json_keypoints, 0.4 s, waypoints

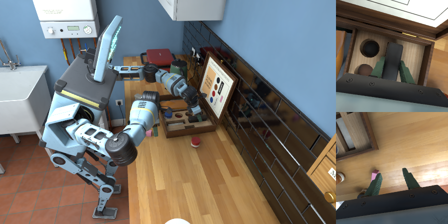R 430 -164 118, 9 2 -100, 17 -98 0, 57. L 703 33 45, 39 8 -92, 21 -98 0, 39. Base. Camera 457 -986 885, 4 79 -62, 100 -2 3
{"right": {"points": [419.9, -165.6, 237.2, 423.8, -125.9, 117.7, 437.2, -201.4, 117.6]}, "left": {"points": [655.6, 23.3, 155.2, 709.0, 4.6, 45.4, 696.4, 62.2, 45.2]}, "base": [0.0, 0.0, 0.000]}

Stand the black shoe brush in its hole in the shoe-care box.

{"right": {"points": [420.2, -171.2, 237.1, 424.1, -131.5, 117.6, 437.5, -207.0, 117.5]}, "left": {"points": [654.9, 23.4, 153.9, 710.2, -2.6, 44.2, 694.5, 69.6, 44.1]}, "base": [0.0, 0.1, 0.000]}
